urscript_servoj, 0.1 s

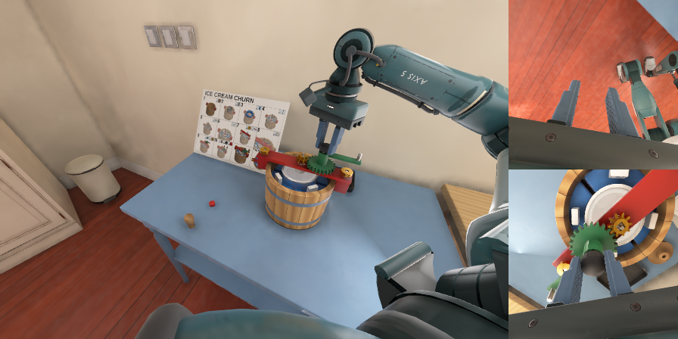R joints 106 71 -85 107 -79 108 117, 403 -358 259, 0 0 -100, 98 19 0, 28. L joints 123 69 -102 111 107 -104 16, 387 331 273, 0 0 -100, -44 -90 0, 34. Torso joints 305. Base. Head -23 39. Camera 108 -33 504, 72 -30 -63, -39 -92 0
servoj([1.8419, 1.2391, -1.4820, 1.8595, -1.3817, 1.8764, 2.0364]) # right
rq_move(189) # right
servoj([2.1386, 1.2091, -1.7746, 1.9335, 1.8757, -1.8085, 0.2870]) # left
rq_move(176) # left
set_torso([0.305])
set_base([0.000, 0.000, 0.0000])
set_head([-0.4013, 0.6796])

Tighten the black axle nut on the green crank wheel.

servoj([1.8893, 1.2387, -1.5420, 1.8554, -1.3722, 1.8586, 2.5272]) # right
rq_move(214) # right
servoj([2.1390, 1.2076, -1.7743, 1.9319, 1.8763, -1.8091, 0.2872]) # left
set_base([0.000, 0.000, -0.0002])
set_head([-0.3999, 0.6796])
